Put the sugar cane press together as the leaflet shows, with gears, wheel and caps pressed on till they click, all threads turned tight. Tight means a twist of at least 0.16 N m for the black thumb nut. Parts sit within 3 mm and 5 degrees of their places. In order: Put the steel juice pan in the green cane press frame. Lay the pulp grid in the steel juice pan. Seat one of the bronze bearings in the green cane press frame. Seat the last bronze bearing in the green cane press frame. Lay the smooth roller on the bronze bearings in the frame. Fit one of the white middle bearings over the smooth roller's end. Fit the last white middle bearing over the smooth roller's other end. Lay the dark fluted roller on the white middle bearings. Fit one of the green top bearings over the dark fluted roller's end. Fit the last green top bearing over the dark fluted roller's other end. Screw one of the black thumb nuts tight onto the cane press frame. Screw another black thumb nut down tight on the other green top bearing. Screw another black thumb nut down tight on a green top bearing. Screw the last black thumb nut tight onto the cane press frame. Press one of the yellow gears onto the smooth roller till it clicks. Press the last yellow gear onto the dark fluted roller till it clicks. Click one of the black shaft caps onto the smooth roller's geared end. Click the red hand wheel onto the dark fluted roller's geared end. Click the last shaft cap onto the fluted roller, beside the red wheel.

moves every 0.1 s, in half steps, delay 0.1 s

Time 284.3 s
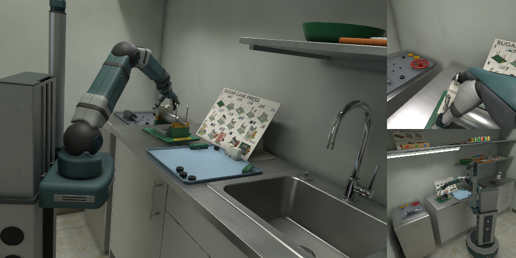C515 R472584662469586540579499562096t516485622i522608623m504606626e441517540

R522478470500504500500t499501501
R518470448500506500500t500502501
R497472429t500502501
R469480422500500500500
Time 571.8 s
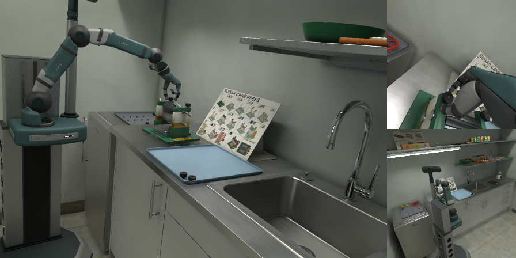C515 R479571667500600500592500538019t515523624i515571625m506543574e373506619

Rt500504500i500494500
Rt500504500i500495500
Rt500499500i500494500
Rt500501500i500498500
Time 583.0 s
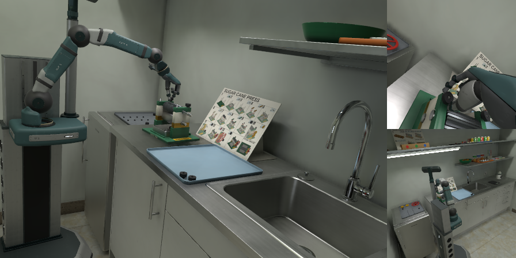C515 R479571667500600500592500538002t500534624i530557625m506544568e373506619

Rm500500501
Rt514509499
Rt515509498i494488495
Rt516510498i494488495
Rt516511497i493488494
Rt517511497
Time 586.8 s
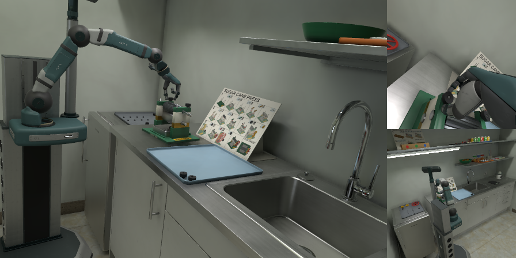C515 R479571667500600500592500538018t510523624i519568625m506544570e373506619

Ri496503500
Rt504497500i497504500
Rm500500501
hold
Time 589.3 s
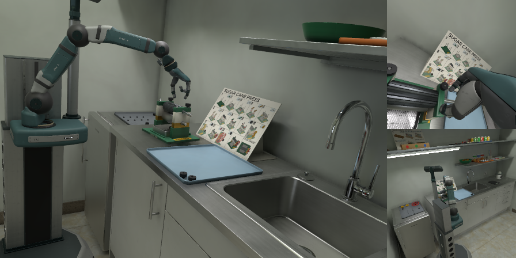C515 R493562628500600500599500517023t515521624i515573625m506544574e376506607

R501500496 B558497442
B560497438
B558497442
B553497446
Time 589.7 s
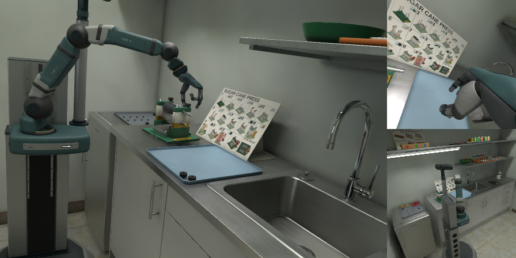C515 R505562577500600500600500500023t515521624i515573625m506544574e387506578

B544498456
R499498503 B532499470
B517499484
R498498505
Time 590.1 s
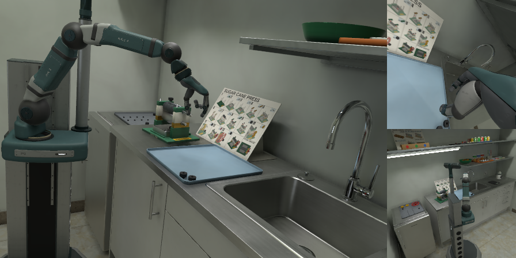C515 R509562542500600500599500488023t515521624i515573625m506544574e391506554

R498498505
hold
hold
hold
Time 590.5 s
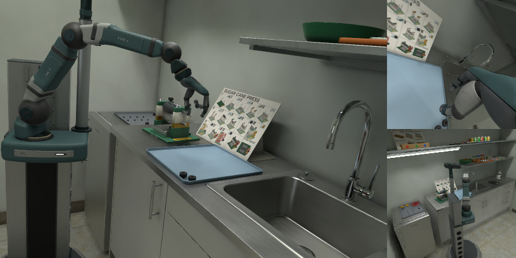C515 R509562542500600500599500488023t515521624i515573625m506544574e392506553

hold
E503501
E521505
E549513
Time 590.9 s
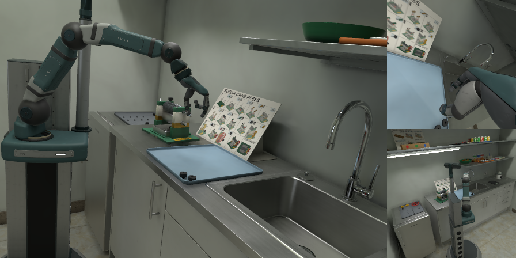C515 R509562542500600500599500488023t515521624i515573625m506544574e392506553

E574519
E580521
E563516
hold
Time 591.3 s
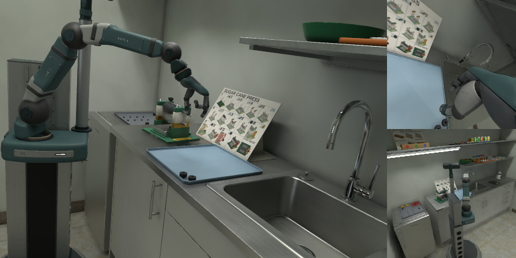C515 R509562542500600500599500488023t515521624i515573625m506544574e392506553

hold
hold
hold
hold
hold
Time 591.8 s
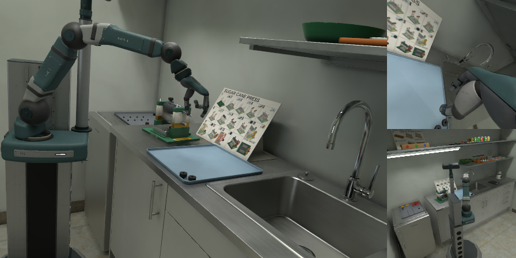C515 R509562542500600500599500488023t515521624i515573625m506544574e392506553

R500504498
R497520486500502500500
R496540470500506500500
R495558456500508500500
R492570446500510500500
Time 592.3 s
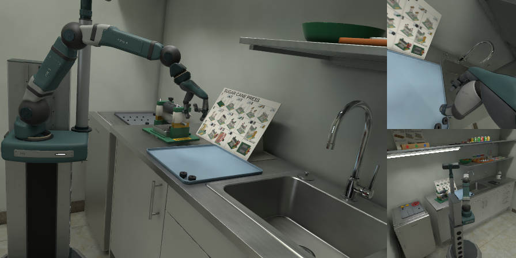C515 R508566539500600500599500486023t515521624i515573625m506544574e392506552

R491576443500510500500
R489576441500510500500
R488574445500510500500
R488568449500510498500
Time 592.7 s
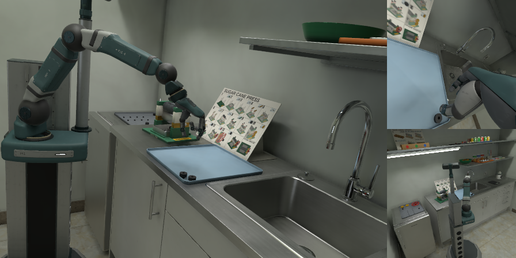C515 R507582528500600500598501479023t515521624i515573625m506544574e394508549

R488558455500508498500
R491548463500506500500
R492536471500504500500
R492526479500504500500
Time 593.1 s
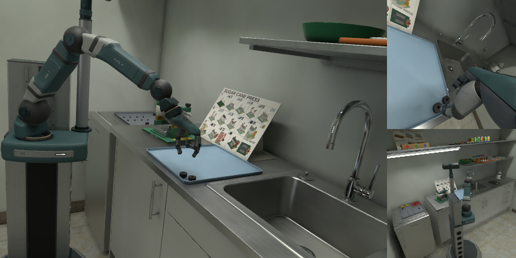C515 R505595519500600500596500472023t515521624i515573625m506544574e397510545

R495514488
hold
hold
R500498498
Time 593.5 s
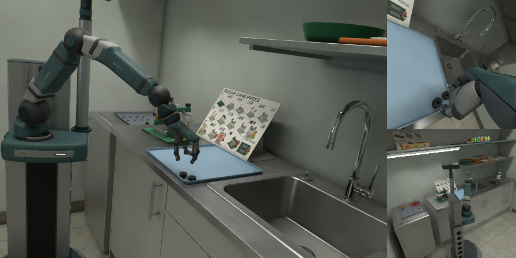C515 R504599516500600500596500471023t515521624i515573625m506544574e397510544

hold
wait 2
Rt500511500i500489500
hold
Rt500511500i500488500
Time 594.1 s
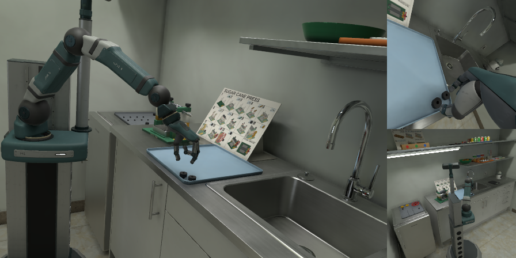C515 R504598516500600500596500471020t515522624i515571625m506544574e397510544

Rt500509500i500495500
Rt500502500i500495500
Rt500502500i501496500
Rt500501500i500498500
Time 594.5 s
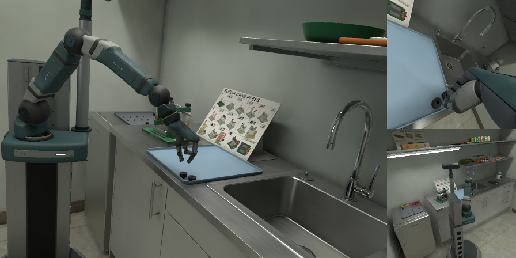C515 R504598516500600500596500471003t515534624i516560626m506544574e397510544

Rt501504499i501496498m500500499
Rt500503500i500499500m500499500
Rt501504499i501495499m500500499
Rt501508497i502490497m500500497
Rt500500501i500501501m500501500
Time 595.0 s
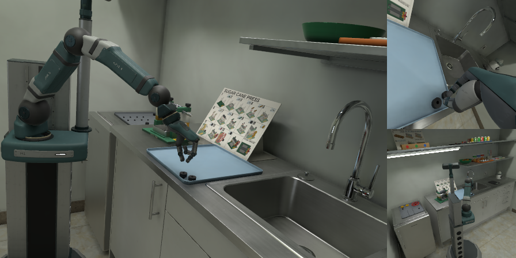C515 R504598516500600500596500471000t516537624i516556625m506543574e397510544

Rt500502500i500499500
Rt499500500i499501500m500500499
R500506500t499498501i499503501m500500501
R500516500
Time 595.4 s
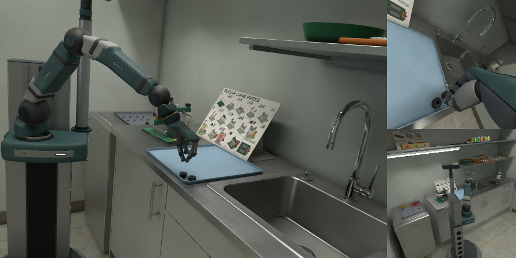C515 R504598516500600500596500471000t516539623i517553625m506544573e397510544

R498524502i500503501
R498522502
R500514500
R500506500
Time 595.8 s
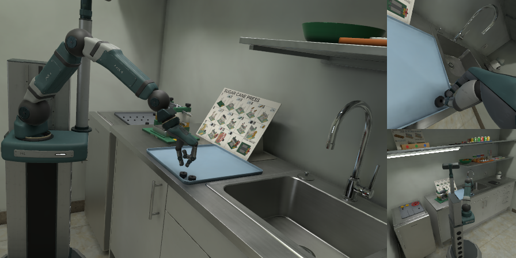C515 R504603516500600500596500471000t515537625i516556626m506544574e399511544

hold
hold
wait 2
R500508500
R500514500
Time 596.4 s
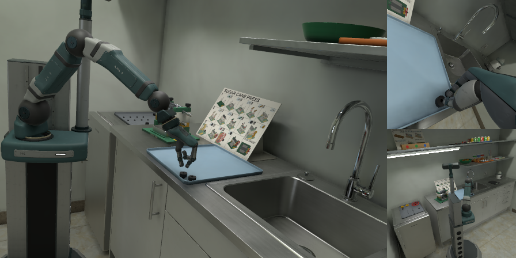C515 R504603516500600500596500471000t515537625i516557626m506544574e399512544

R500518500
R500518498
R498518498
R500516500
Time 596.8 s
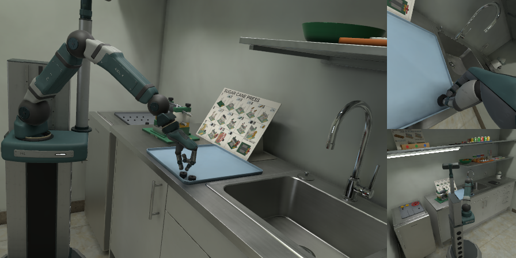C515 R504607516500600500596500471000t515537625i516557626m506544574e400513543

R502512506500498500500
R505510512500496500500
R507510517
R510510521500496502500i499501500
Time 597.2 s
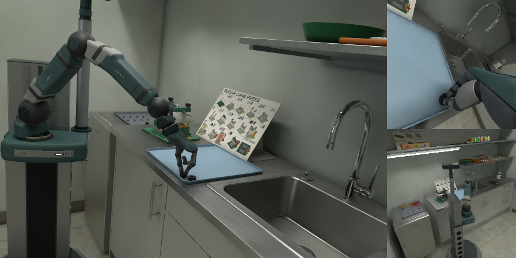C515 R504608517501600500596499472000t514537625i516556626m506544574e401513543

R512510523500494502500t502501500
R510508521
R507496517t503501499
R505482512500498500500
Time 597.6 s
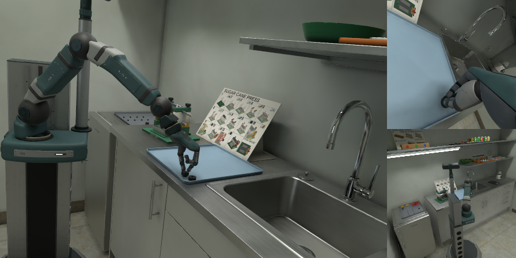C515 R506608521500600500597500475000t513537625i516556625m506544574e402514544

R502462506
R498450502t499500500
R500454500
R500466500
